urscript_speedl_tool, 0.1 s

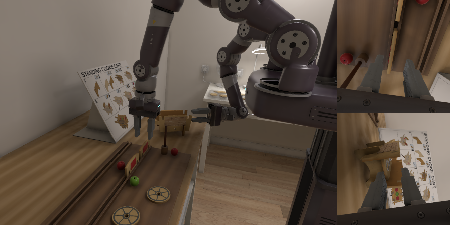R 140 356 980, -97 4 -24, -4 -100 -1, 28. L -63 344 735, 0 100 0, -96 0 27, 37. Base. Camera 432, 2 33 94, 100 -7 0

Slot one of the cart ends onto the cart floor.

speedl(in_tool([0.000, 0.000, 0.000, 0.00, 0.00, 0.00]), a=5) # right
rq_move(178) # right
speedl(in_tool([0.006, -0.007, 0.009, 0.00, 0.00, 0.00]), a=5) # left
rq_move(168) # left
set_base([0.000, 0.000, 0.00])
